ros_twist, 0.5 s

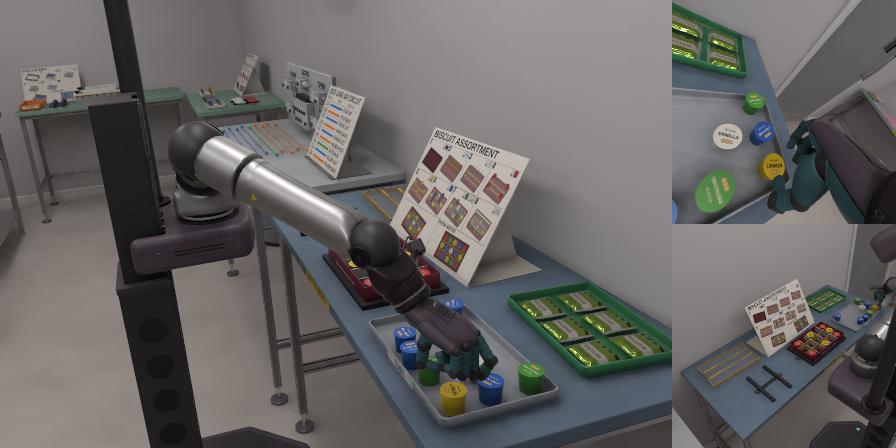R 344 -652 911, 0 0 -100, 72 -70 0, 27, tips 17 18 107, 16 76 107, 6 44 74, -10 40 66, -22 39 60. Base. Camera -22 -1389 1460, 25 91 -34, 95 -29 -7

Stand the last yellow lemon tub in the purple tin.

twist: {linear: {x: 0.000, y: 0.001, z: -0.049}, angular: {x: -0.03, y: -0.01, z: 0.02}}
gripper: {position: 0.030}
thumb: {thumb_x: -0.002, thumb_y: -0.004, thumb_z: 0.000}
index: {index_x: 0.001, index_y: 0.004, index_z: 0.000}
middle: {middle_x: 0.000, middle_y: 0.000, middle_z: 0.000}
ring: {ring_x: 0.000, ring_y: 0.000, ring_z: 0.000}
little: {little_x: 0.000, little_y: 0.000, little_z: 0.000}
cmd_vel: {linear: {x: 0.000, y: 0.000}, angular: {z: 0.000}}
